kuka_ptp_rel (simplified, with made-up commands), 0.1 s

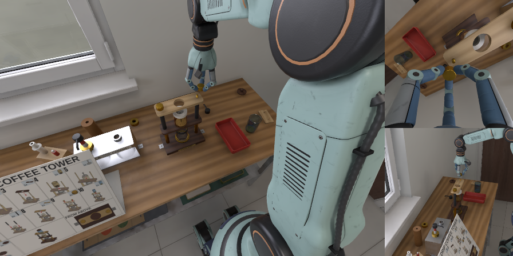R joints 5 12 92 1 68 -32, 469 -39 308, 0 0 -100, 89 45 0, 21, tips 0 -18 146, 17 10 146, -16 9 146. Torso joints 255. Base. Camera 40 181 713, 53 -23 -81, -40 -92 0

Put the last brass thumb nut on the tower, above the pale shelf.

PTP_REL {A1 -0.67, A2 -0.27, A3 0.66, A4 -0.06, A5 -0.75, A6 -0.17}
GRIP(6.0)
SET_index({index_x 0.2, index_y -1.4, index_z -0.4})
SET_middle({middle_x 1.1, middle_y 1.2, middle_z 0.0})
